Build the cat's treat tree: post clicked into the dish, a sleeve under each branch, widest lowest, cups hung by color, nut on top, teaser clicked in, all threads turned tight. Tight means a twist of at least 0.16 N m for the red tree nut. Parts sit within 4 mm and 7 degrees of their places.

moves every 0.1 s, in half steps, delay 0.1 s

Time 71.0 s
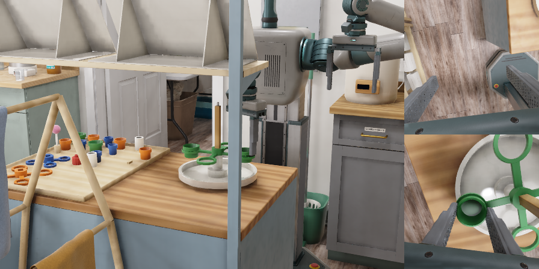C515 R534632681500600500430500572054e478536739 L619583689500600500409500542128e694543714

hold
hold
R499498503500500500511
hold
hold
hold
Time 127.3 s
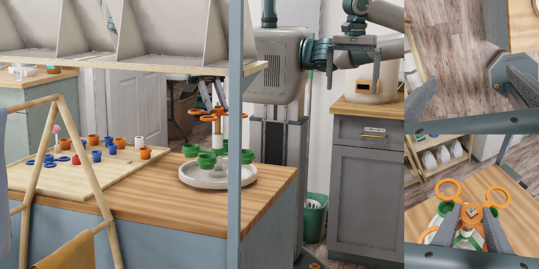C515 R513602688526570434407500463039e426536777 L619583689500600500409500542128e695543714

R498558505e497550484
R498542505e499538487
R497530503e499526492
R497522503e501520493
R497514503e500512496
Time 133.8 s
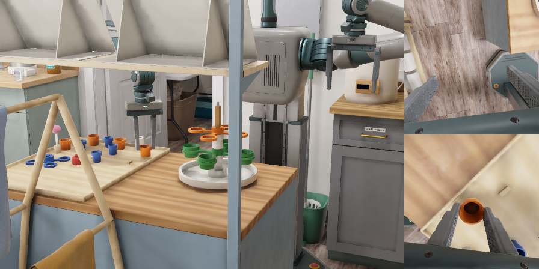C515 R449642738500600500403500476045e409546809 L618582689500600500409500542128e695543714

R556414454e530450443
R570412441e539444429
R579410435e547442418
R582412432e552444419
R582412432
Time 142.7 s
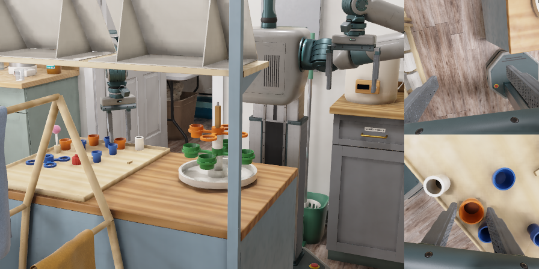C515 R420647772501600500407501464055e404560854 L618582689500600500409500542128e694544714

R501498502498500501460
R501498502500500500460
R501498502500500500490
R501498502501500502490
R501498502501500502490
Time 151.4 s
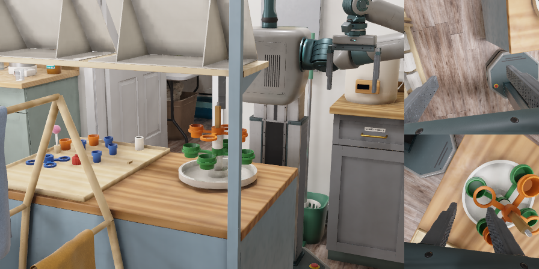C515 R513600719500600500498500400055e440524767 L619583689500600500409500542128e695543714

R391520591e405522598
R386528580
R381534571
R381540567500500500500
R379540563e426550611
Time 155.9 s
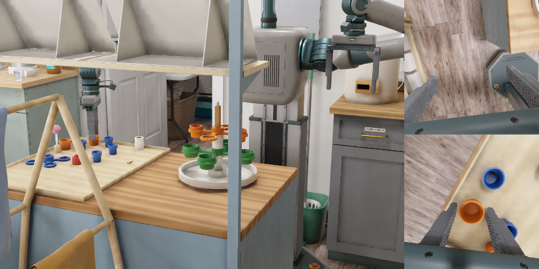C515 R392647786500600500498500400055e408566868 L618582689500600500409500542128e694544714

R503498501500500500460
R503498501500500500460
R501498502
R501498502500500500460
R501498502500500500490
R501498502500500500490
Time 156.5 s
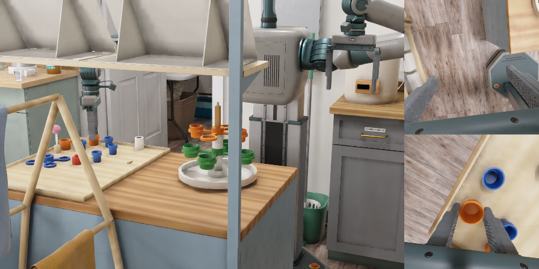C515 R392647786500600500498500400045e408566868 L618582689500600500409500542128e694544714

R501498502500500500490
hold
hold
R503498501
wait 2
R503478501
R504454500
R517424493
R536406482e499480487
R565406463e494474470
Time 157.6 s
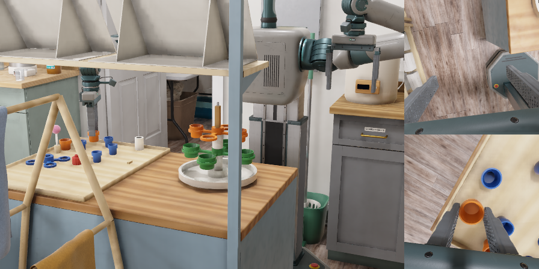C515 R393641785500600500498500400045e408565869 L618582689500600500409500542128e694544714

R591416448e489466450
R608430438
R615438433
R618444431
R620450430
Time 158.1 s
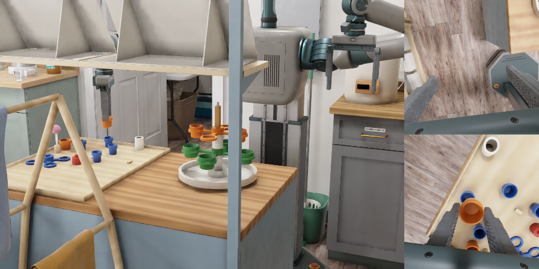C515 R412623773499600500498500400045e405557856 L618582689500600500409500542128e694543714

R622456430
R624462429e498452390
R626468428e504450383
R626470428e510448378
R626474428e519450372
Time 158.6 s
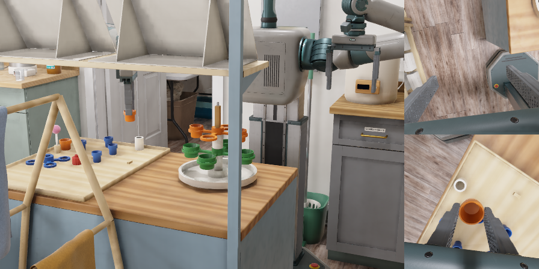C515 R437615758499600501498501400045e405548833 L618582689500600500409500542128e694543714

R626474428
R626476428
R625476426
R625476426e552458364
R627476425e560458367
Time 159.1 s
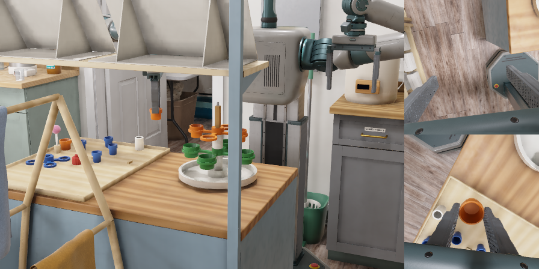C515 R463610742499600501498501400045e412538805 L618582689500600500409500542128e694543714

R626476428e570460369
R626476428e575466376
R626474428e583468379
R626474428e589474383
R623476427e594476390
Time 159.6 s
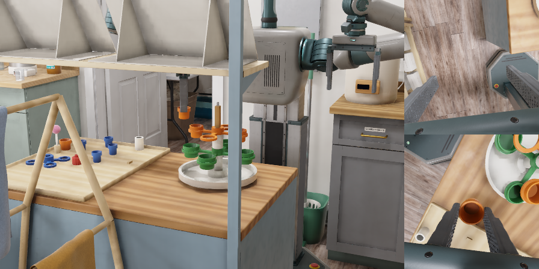C515 R489605726499600501498501400045e428530779 L619583689500600500409500542128e695543714

R624478429e599480396
R620478430e601480406
R614482435
R587494449
R559508466
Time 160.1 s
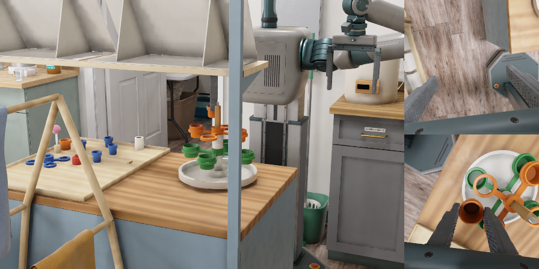C515 R512602712500600501498501400045e444526762 L619583689500600500409500542128e695543714

R530514483
R511514495
R503512501
R500510504
hold
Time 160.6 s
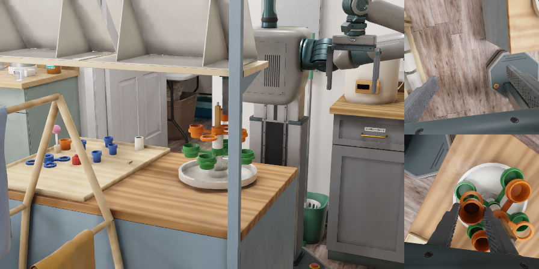C515 R520604707500600500498500400045e451528756 L618582689500600500409500542128e694543714

R499504503
hold
hold
hold
hold
hold
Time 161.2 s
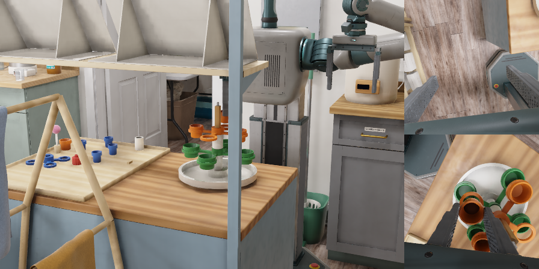C515 R520605707500600500498500400045e451528756 L619583689500600500409500542128e695543714

R498498505
R496498506
hold
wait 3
R501506502
R503514501
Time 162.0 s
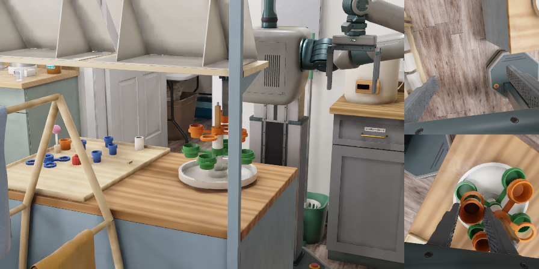C515 R520605707500600500498500400045e450528756 L619583689500600500409500542128e694543714

R503522501
R501526502
R499532503
R499534503
R497532503
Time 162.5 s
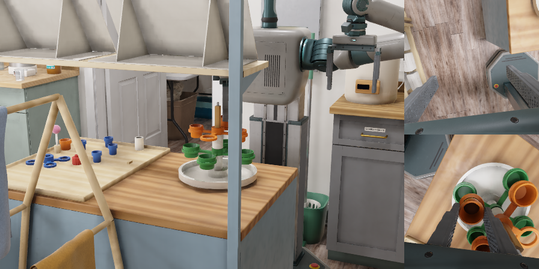C515 R520611707500600500498500400045e450531755 L619583689500600500409500542128e694543714

R497526503
R500516504
hold
hold
hold
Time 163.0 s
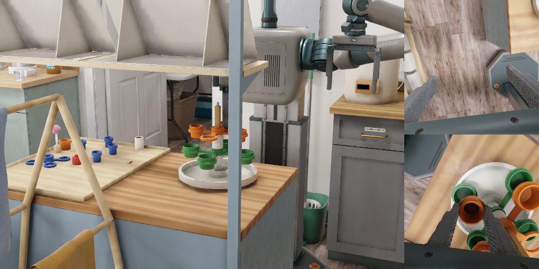C515 R520615707500600500498500400045e450534754 L619583689500600500409500542128e695543714

R499498503500500500510
hold
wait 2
R499496503
R499480503
R495460504
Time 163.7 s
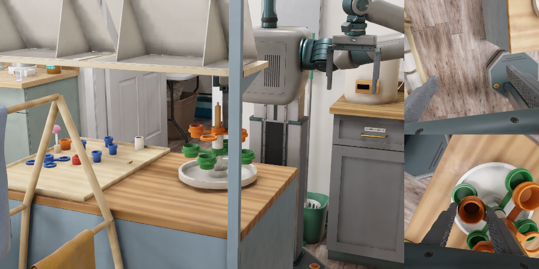C515 R520615707500600500498500400055e450534754 L619583689500600500409500542128e695543714

R485442511500502500500e496466517
R472436521500506500500
R445456539500514500500
R420486557500522500500
R397510569500528500500
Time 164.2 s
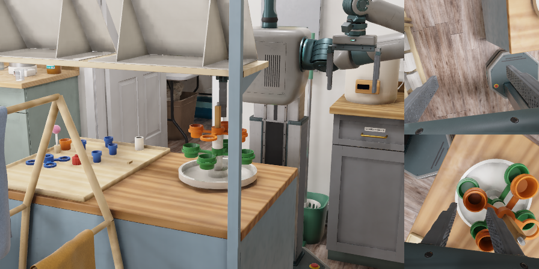C515 R514605711500600500493500400055e444528762 L619583689500600500409500542128e694543714

R385524576500530500500e407512588
R382528580500530500500e409516596
R383530581500530500500e413522601
R385528581500532500500e416524608
R383528581503532501500
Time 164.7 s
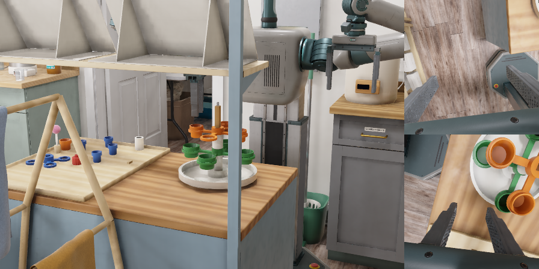C515 R491610726500600499472499404055e424531783 L619583689500600500409500542128e695543714

R383530581503532501500
R382530580501532502500
R382530580500532500500e439540627
R381530578500532500500e447540630
R381530578500530500500e457542628
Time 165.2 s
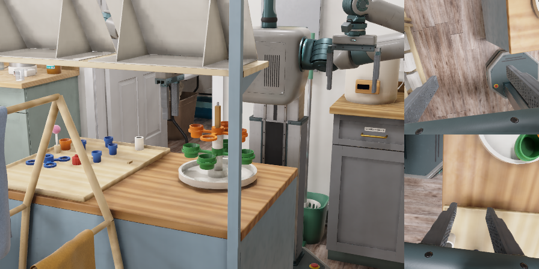C515 R469616740500600500453500412055e412537803 L619583689500600500409500542128e695543714

R380532574501532502500e464544627
R377530569501532502500e472546621
R374530566501532502500e480548615
R372530562501532502500e487546610
R372532558501532502500e493542599
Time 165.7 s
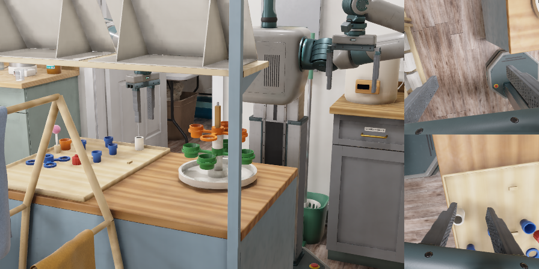C515 R441623756500600500432500426055e404549836 L618582689500600500409500542128e695543714

R370530552500532500500e498538590
R368530548500532500500
R368530547501532502500
R367530545501532502500
R365530541501532502500
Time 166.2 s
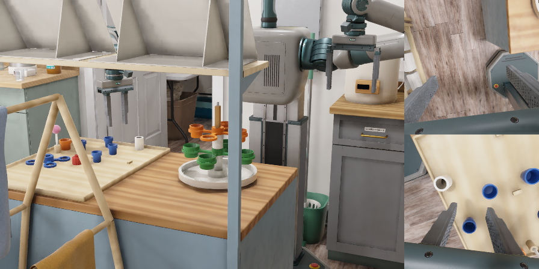C515 R414630767501600500417501444055e405557853 L618582689500600500409500542128e695543714

R366530538501532502500
R366530532499530503500
R364528524499530503500e499506498
R365526511499528503500e496494471
R372522497501526502500e493488449
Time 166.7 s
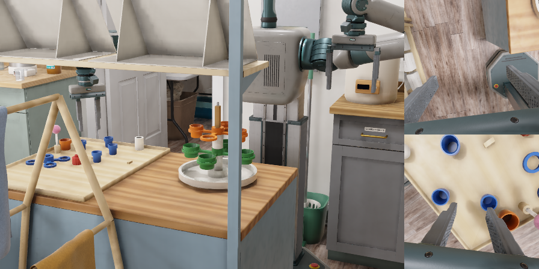C515 R386637774501600500407501464055e405559856 L618582689500600500409500542128e695543714

R396516482499520503500e492494442
R426510475500514504500e494496446
R458504479500508504500e497498462
Re499498477
hold
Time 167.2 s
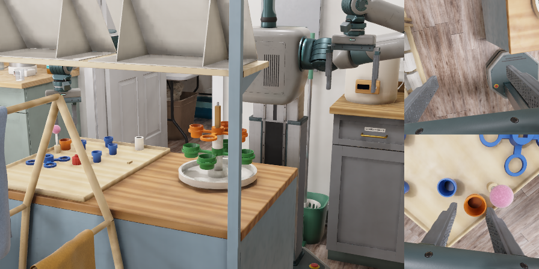C515 R368640771501600500403501475055e404558847 L618582689500600500409500542128e695543714

hold
hold
hold
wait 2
R504496498
hold
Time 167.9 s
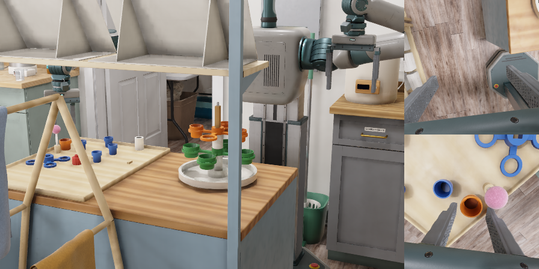C515 R367640770500600500403500476055e404558847 L618582689500600500409500542128e695543714

R504498498
R504498500
hold
hold
hold
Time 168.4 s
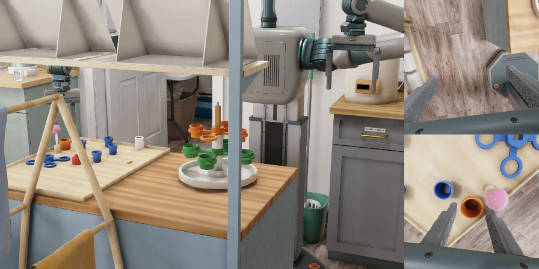C515 R368640770500600500403500476055e404558846 L618582689500600500409500542128e695543714

R500514504
R500530504
R500538504499502498500
R501534502
R501522502
R503510501498500501500
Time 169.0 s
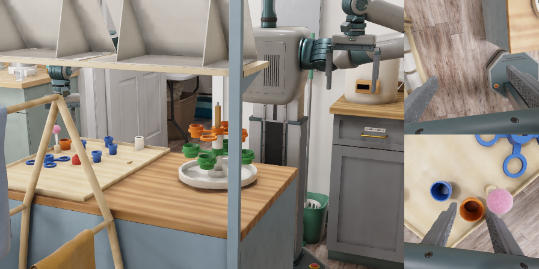C515 R367646770501600500403501476055e403560846 L618582689500600500409500542128e695543714

R503502501
R503498501498500501460
R501498502500500500460
R501498502500500500460
R501498502500500500490
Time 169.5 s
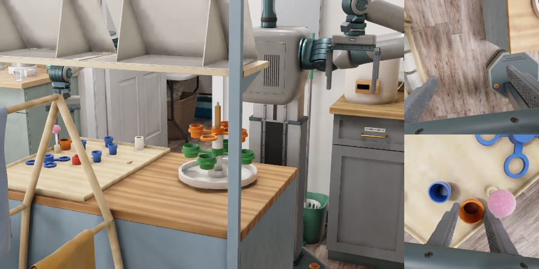C515 R368647770501600499403500476045e403560846 L618582689500600500409500542128e695543714

R503498501500500500490
R503498501500500500490
hold
hold
R501498502
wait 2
R501480502
R503456501
R503420501
R508392499e502470506
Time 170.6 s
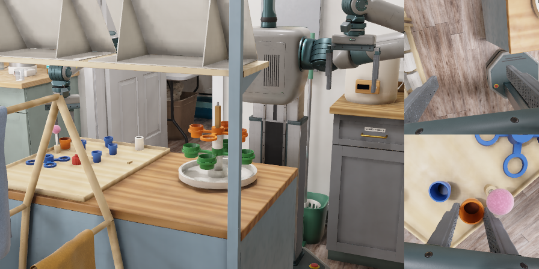C515 R368643770501600499403500476045e404559847 L618582689500600500409500542128e695543714

R520376491501498502500e503458497
R536372478500496500500e503456486
R559386461502494499500
R579402446502492499500
R598424434502490499500
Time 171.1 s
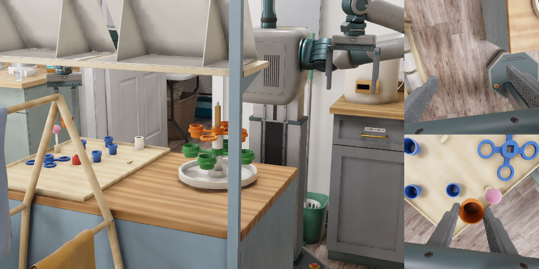C515 R372621767500600499403500475045e404553847 L618582689500600500409500542128e694544714

R607442430500488500500
R612454425500488500500
R615464424499488498500e506464434
R616470421499488498500
R616476421499486498500
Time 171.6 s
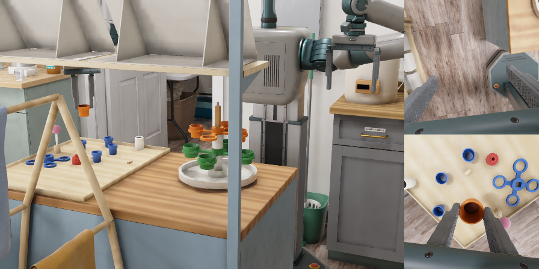C515 R393609752500600500406500467045e405546837 L618582689500600500409500542128e694544714

R618480420499486498500
R618486420499486498500
R618488420499488498500e521472408
R618490420499488498500e526472404
R618490420500488500500e531470401
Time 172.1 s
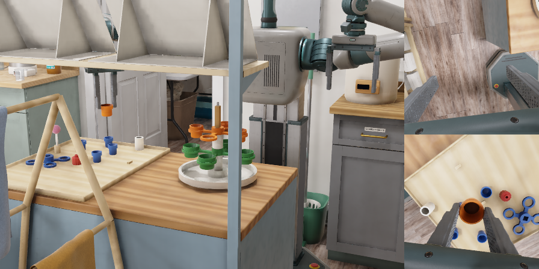C515 R417605735500600500409500458045e408540820 L618582689500600500409500542128e695543714

R619492422500488500500e537474399
R618492420497486499500e542476397
R616492421499486498500
R616490421499486498500
R616490421497488499500
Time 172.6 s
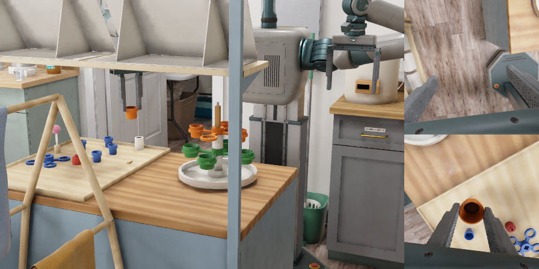C515 R442604718500600500413500450045e415534799 L618583689500600500409500542128e695544714

R618490420497488499500
R619492422497488499500e570486395
R616492421500488500500
R616490421500488500500
R616490421497488499500
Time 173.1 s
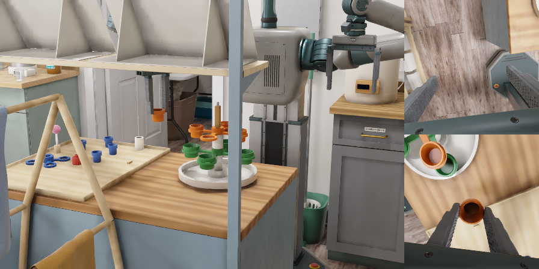C515 R468602699501600500419501442045e432530773 L619582689500600500409500542128e695543714

R616490421497486499500
R616492421497486499500
R614492422498488501500e607502410
R610494426498488501500e607504419
R601498432497488499500e602508428
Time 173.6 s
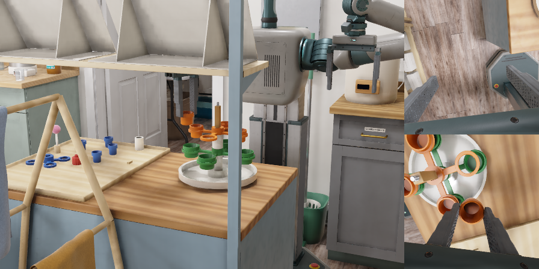C515 R492601681501600500424501435045e452530754 L619583689500600500409500542128e695543714

R576508449
R549514468497494499500
R522516486
R507514497
R501512502
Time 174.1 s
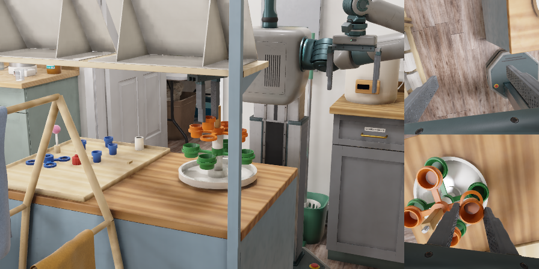C515 R505603672501600500428500431045e462533747 L619583689500600500409500542128e694543714

R502510504
hold
hold
R499500503
hold
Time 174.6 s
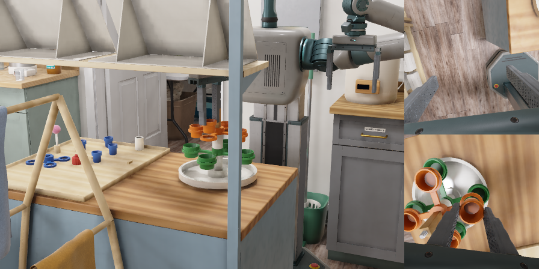C515 R506605672501600499428500431045e462533747 L619583689500600500409500542128e695543714

hold
hold
hold
hold
R496498506
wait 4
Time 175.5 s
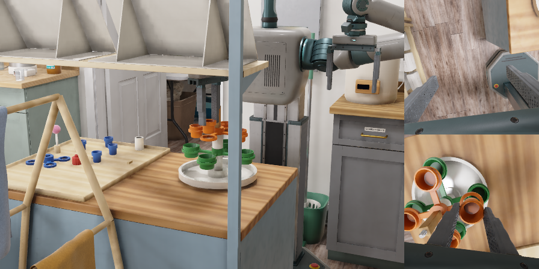C515 R505605673501600499428500431045e461533747 L619583689500600500409500542128e695543714

R497506503
R497514503
R498524505
R500528504
R500530504
R501532502
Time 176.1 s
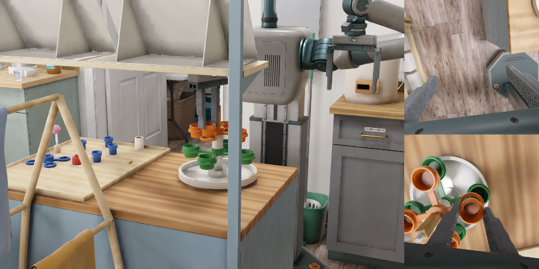C515 R505608673501600499428500431045e461535747 L619583689500600500409500542128e695543714

R501530502500500500500
R501528502
hold
hold
hold
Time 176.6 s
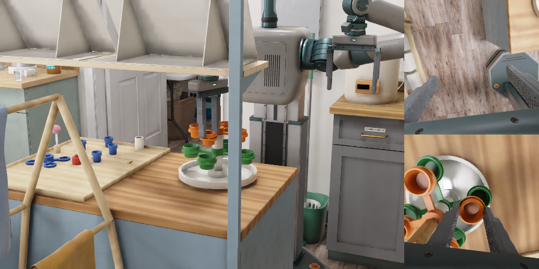C515 R505615672501600500428500431045e460539746 L619583689500600500409500542128e695543714

hold
R499498503500500500510
hold
hold
hold
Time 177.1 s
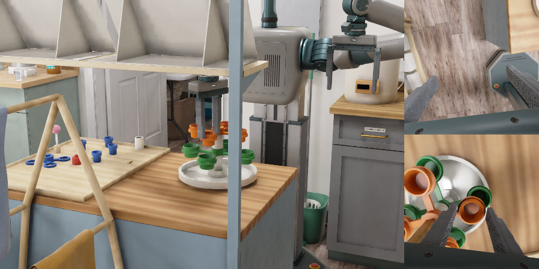C515 R505615672501600500428500431055e461539746 L619583689500600500409500542128e695543714

R498488505
R498470505
R485450511497502499500
R464440522494502496500
R436440539490504491500
R412448558486506489500
